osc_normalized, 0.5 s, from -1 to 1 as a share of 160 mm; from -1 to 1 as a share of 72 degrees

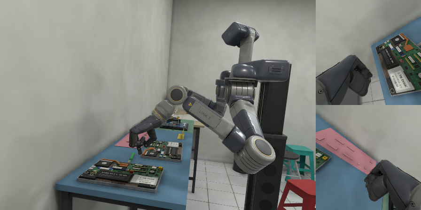R 460 -391 143, 1 0 -100, 100 1 1, 0, tips 21 44 80, 17 48 124, 6 43 74, -10 40 66, -22 38 59. L 433 426 153, 0 0 -100, -98 -20 0, 0, tips 21 -44 80, 17 -48 124, 6 -43 74, -10 -41 66, -22 -39 60. Base. Camera 259 1136 404, 17 -98 -11, -98 -18 7

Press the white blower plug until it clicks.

[-0.148, -0.205, 0.058, -0.002, -0.001, -0.140, 1.00, 0.000, 0.000, 0.000, 0.000, 0.000, 0.000, 0.000, 0.000, 0.000, 0.000, 0.000, 0.000, 0.000, 0.000, 0.000, 0.002, -0.001, -0.001, 0.000, 0.000, 0.000, 1.00, 0.000, 0.000, 0.000, 0.000, 0.000, 0.000, 0.000, 0.000, 0.000, 0.000, 0.000, 0.000, 0.000, 0.000, 0.000, 0.000, 0.000, 0.000]
